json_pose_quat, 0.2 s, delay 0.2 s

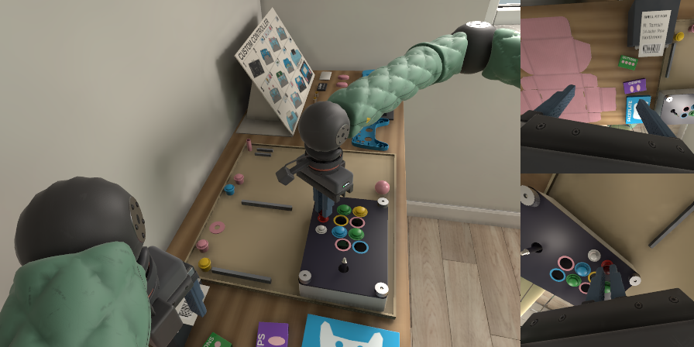R 730 -22 887, 0 0 -100, 94 -34 0, 11. L 742 394 1043, 0 0 -100, 0 -100 0, 110. Base. Camera 514 461 1447, 46 -61 -65, -84 -52 -11
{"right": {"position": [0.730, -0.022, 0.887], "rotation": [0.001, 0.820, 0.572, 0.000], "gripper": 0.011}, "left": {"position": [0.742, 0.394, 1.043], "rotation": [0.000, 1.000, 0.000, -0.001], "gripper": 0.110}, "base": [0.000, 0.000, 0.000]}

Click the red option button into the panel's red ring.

{"right": {"position": [0.730, -0.022, 0.881], "rotation": [0.001, 0.820, 0.572, 0.001], "gripper": 0.000}}
